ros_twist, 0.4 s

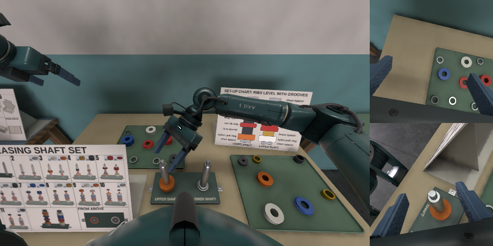R 327 61 1034, -46 56 -69, 77 64 0, 70. L 502 409 1198, 62 0 -79, 0 -100 0, 110. Base. Head 0 41. Camera 113 0 1363, 75 0 -66, 0 -100 0

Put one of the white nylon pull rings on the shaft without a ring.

right_twist: {linear: {x: -0.037, y: -0.182, z: 0.094}, angular: {x: 0.05, y: 0.04, z: 0.00}}
right_gripper: {position: 0.070}
left_twist: {linear: {x: 0.000, y: 0.000, z: 0.000}, angular: {x: 0.00, y: 0.00, z: 0.00}}
left_gripper: {position: 0.110}
cmd_vel: {linear: {x: 0.000, y: 0.000}, angular: {z: 0.000}}
head: {pan: 0.00, tilt: 0.00}
